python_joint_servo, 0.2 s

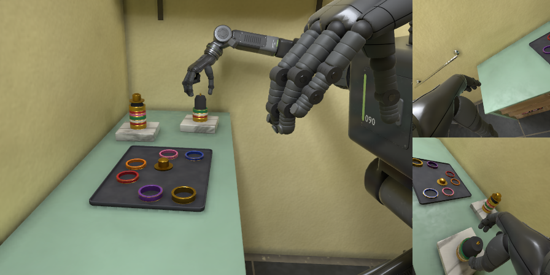R joints 94 95 -76 83 115 -70 -33, 423 -561 918, -2 12 -99, 94 35 2, 64, tips 15 7 124, 24 86 125, 7 87 125, -10 41 62, -22 39 56. L joints 9 116 34 122 106 -75 45, 395 300 1093, 0 0 -100, -100 0 0, 96, tips 15 12 123, 21 -106 124, 4 -106 125, -13 -107 122, -28 -104 102. Torso joints 186. Base. Camera 562 578 1179, -13 -92 -36, -99 13 2
right.servo_j([1.638, 1.658, -1.328, 1.446, 2.013, -1.214, -0.575])
right.gripper.move(0.064)
right.move_thumb(0.015, 0.007, 0.124)
right.move_index(0.024, 0.086, 0.125)
right.move_middle(0.007, 0.087, 0.125)
right.move_ring(-0.010, 0.041, 0.062)
right.move_little(-0.022, 0.039, 0.056)
left.servo_j([0.165, 2.032, 0.602, 2.125, 1.844, -1.308, 0.791])
left.gripper.move(0.096)
left.move_thumb(0.015, 0.012, 0.123)
left.move_index(0.021, -0.106, 0.124)
left.move_middle(0.004, -0.106, 0.125)
left.move_ring(-0.013, -0.107, 0.122)
left.move_little(-0.028, -0.104, 0.102)
torso.move(0.186)
base.move(0.000, 0.000, 0.000)

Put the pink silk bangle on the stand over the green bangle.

right.servo_j([1.650, 1.629, -1.276, 1.518, 1.945, -1.230, -0.445])
right.gripper.move(0.065)
right.move_index(0.024, 0.087, 0.125)
right.move_ring(-0.010, 0.041, 0.063)
right.move_little(-0.021, 0.039, 0.058)
